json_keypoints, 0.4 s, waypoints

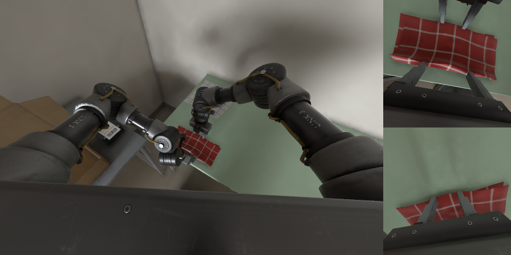R 508 -23 824, -1 1 -100, -50 -87 0, 50. L 384 40 832, 43 -25 -87, -49 -87 1, 98. Base. Head 3 58. Camera 119 4 1514, 53 3 -85, 5 -100 0
{"right": {"points": [508.9, -23.3, 943.5, 525.6, 7.8, 823.6, 490.6, -53.1, 823.5]}, "left": {"points": [332.5, 70.3, 936.1, 355.2, -11.4, 832.6, 413.7, 91.4, 831.9]}, "base": [0.0, 0.0, 0.000], "head": [0.051, 1.012]}

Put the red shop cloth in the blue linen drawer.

{"right": {"points": [502.5, -18.9, 943.4, 519.2, 11.4, 823.2, 484.7, -49.9, 823.5]}, "left": {"points": [338.0, 65.4, 941.4, 371.2, 1.9, 837.4, 409.2, 70.3, 837.3]}, "base": [0.2, 0.0, 0.001], "head": [0.048, 1.012]}
